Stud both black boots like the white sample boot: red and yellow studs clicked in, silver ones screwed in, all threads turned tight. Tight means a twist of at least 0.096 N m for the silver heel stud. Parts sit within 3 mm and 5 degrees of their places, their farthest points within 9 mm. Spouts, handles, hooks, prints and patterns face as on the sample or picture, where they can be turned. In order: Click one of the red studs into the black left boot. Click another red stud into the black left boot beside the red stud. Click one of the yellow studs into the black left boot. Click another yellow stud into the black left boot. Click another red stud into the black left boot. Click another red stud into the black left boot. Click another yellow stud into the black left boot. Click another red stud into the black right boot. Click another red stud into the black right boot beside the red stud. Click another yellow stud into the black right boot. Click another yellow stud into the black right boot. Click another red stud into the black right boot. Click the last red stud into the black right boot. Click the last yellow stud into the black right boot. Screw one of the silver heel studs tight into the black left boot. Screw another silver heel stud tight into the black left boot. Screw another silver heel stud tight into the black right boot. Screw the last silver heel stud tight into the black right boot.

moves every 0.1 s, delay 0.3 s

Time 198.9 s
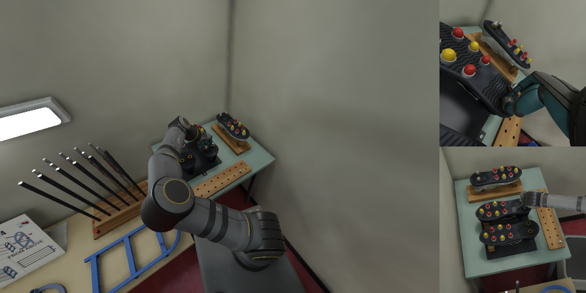C548 R483637371499600501593500536005t512527604i513552605m506538553e473580282

R500500501499562500500t503510497i502489496
R500500500498548500500t501505499i500495499
Rt500499500i500499500
R500500500499510500500i500501500
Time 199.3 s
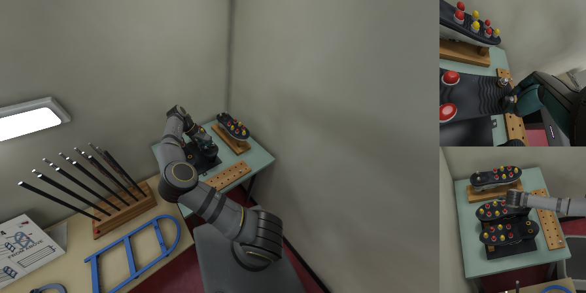C548 R482638371500600501593501462005t513527604i513552605m506538553e475589302

Rt500498500i500501500
Rt500498500i500502500
Rt500497500i500502500
R501499500499484500500t500498500
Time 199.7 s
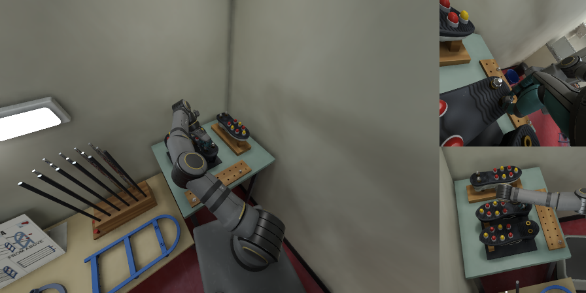C548 R482638371500600501581500441008t512525604i513554606m506538553e478591308

R501499500500462500500e482491466
R501499500500442500500t501499500i500501499m500499504
R500499499500434500500m500500505
R501499500500432500500i500501500m500500505
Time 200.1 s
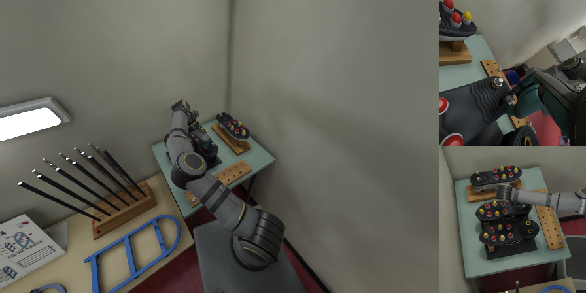C548 R482638371500600500589500455011t512523604i513556606m506538553e476590304

R501499500500432499500t500499500m500500505
R501499500500432499500m500500502e514460449
R501500500500431499500m500500502
R501500500500432500500t500499501m500500502
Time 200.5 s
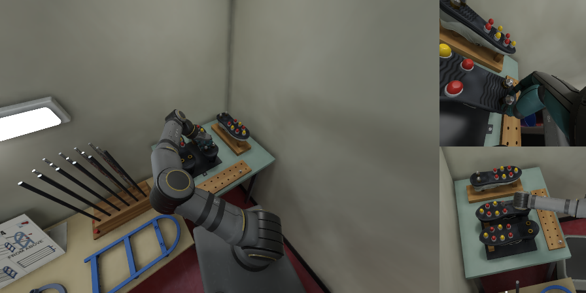C548 R482637371499600500595501532012t513522604i513558605m506537558e473580284

R501501500500432500500
R501501500501438500500
R501501501501445501500m499500501
R500500501500452501500
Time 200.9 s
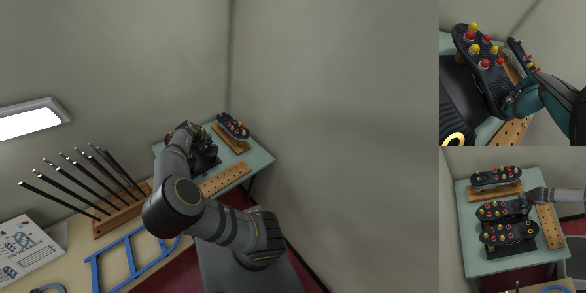C548 R483638371500600499541501591013t513521605i513558606m506537561e485563274

R500498501500457501500m500500501
R500497501501460500500
R501496501501463500500
R501497501500463500500
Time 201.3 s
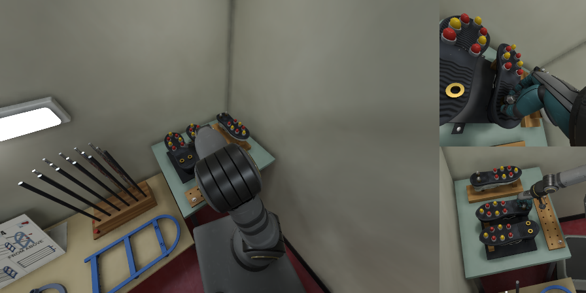C548 R482639371500600498480502598013t513521605i513558606m505537562e509550282

R500499501500456501500
R500499501500447501500
R500500502500439501500e495513534
R500499502500435501500
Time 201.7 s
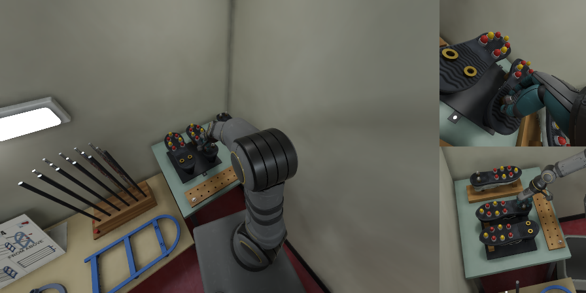C548 R482638371501600499439501579013t513521605i513558606m506537562e519549288

R500501501500433501500
R501501500500432500500
R502501500500432500500
R501500500499432500500
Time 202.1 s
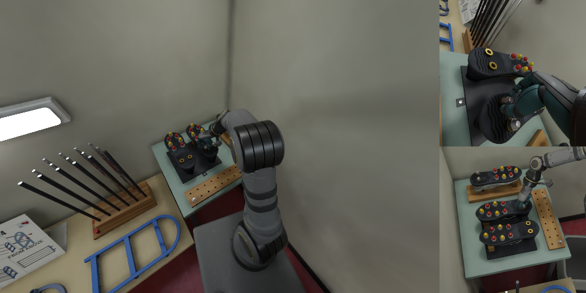C548 R482637371500600500401500516013t513521605i513558606m506537562e517554301

R501500500499432500500
R501501500499432500500
R501501500500433500500
R500501500500434500500t500502500i500498500e476538519
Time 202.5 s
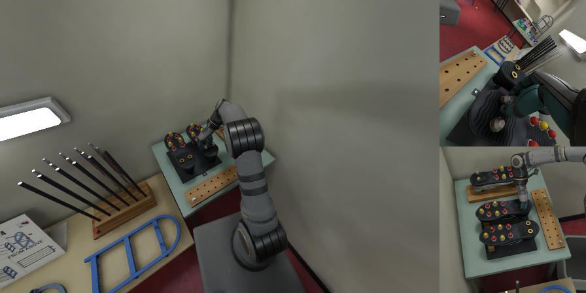C548 R482637371500600501415500447013t513521605i513558606m506537562e515563313

R500500500500449500500t500506500i500494500
R500499499500470499500
Rt500506500i500494500
Rt500506500i500499500
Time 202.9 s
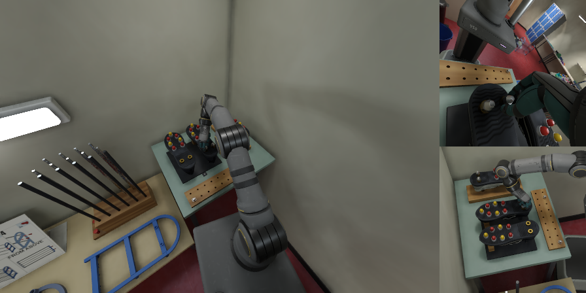C548 R482638371500600500487500401011t513523605i513556606m506537562e507579324

Rt501505498i501495498
Rt501510497i502490497m500500498
Rt501513495i502486495m500500497
hold
Rt501513496m500500497
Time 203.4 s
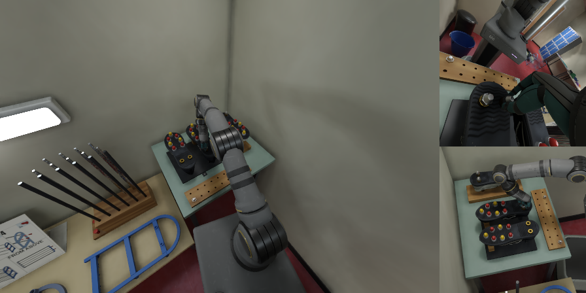C548 R482638371500600500496500400005t513527605i513552606m506537561e506580324

hold
R501498500m500500497
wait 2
R501499500500523500500m500500498
R501499500500545500500t502519493i503482493m500500498
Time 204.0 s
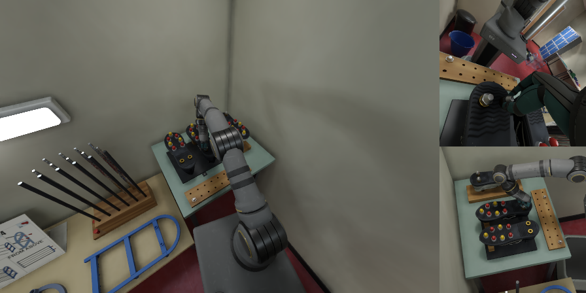C548 R482638371500600500496500400005t513527605i513552605m506537557e506580324

R501498500500563501500t502520493i503481493m500500498
R501498500500567501500m500500498
R500498500500568501500
R500498500500568500500e512460463
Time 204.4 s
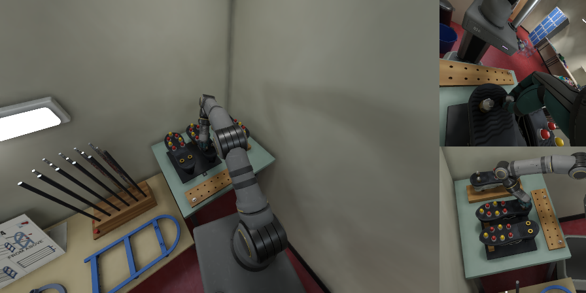C548 R482638371501600500456501410005t512527605i513552605m506537555e510574322

R500498500500568500500
R500498500500568500500
R501499500500568501500
R501499500500567500500
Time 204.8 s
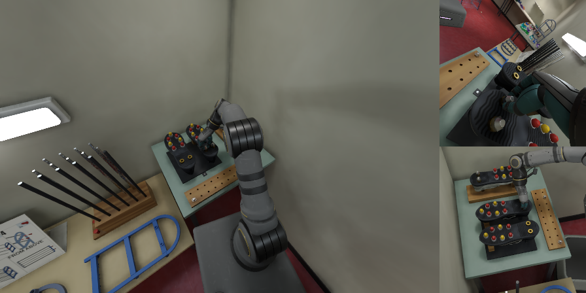C548 R482638371501600500404501471005t512527605i513551605m506537553e515561310

R501499500500565500500
R501499500500563499500
R501499500501556500500t504520492m500501499
R501499500501547500500e490496476
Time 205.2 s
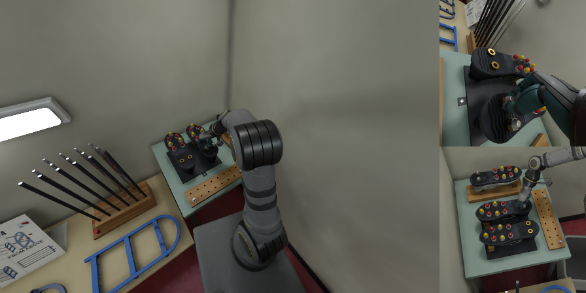C548 R482638371500600499413501549005t511527605i513551606m506537553e518551295

R500500500501541500500
R500500500500539499500
R500500500500542499500
R500499501500544498500
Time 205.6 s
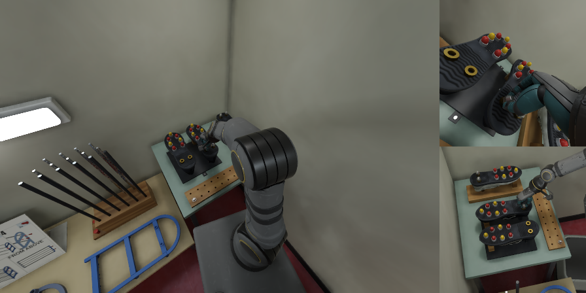C548 R483638371499600499458501591004t512528604i513553606m506538552e516549285

R500498501501549498500
R500498501501556498500t504518494i504480492
R500498501501563498500e428555488
R500498501500567499500
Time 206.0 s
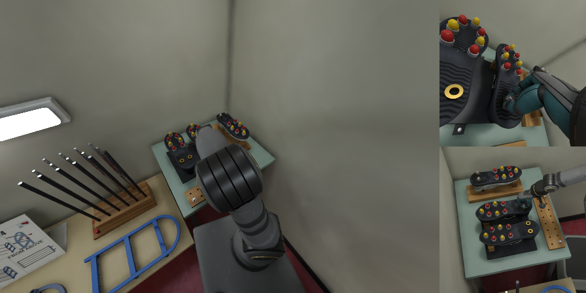C548 R483638371499600499509502600005t512528604i513553606m506538552e498554277

R499498501500568499500
R500499501500568499500
R500499501500568499500t507519493i499481492
R500499501499567499500
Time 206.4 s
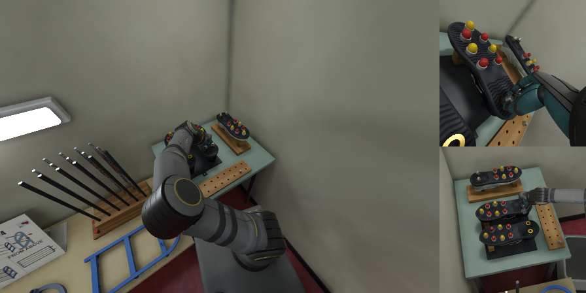C548 R483638371499600500576501565004t511528605i518551606m506538552e477573276

R501499501499567500500
R501499502499568500500t509519492i498480491
R501499501499558500500t505510497i497486495
R502499501499536500500t500501500i501499500
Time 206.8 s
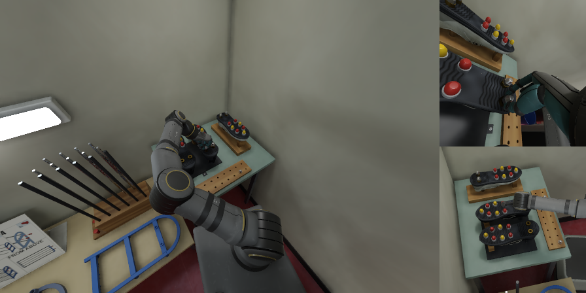C548 R482638371499600501599501489004t510529604i520551606m506538552e473586294

R501498500t497500500i506500501
Rt497499500i503501500
Ri502501499
R501498500499500500500t499498499i501502499
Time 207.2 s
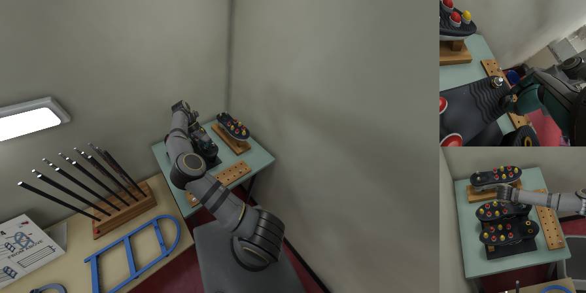C548 R482638371500600501581500441007t511526605i517553606m506538552e478591308

R501498500499490500500t501495499i499505499m500499504
R501499501500469500500t502495499i496504500m500499505e485494473
R500499500500448500500t502497500
R500499500500436500500i496500500m499500505
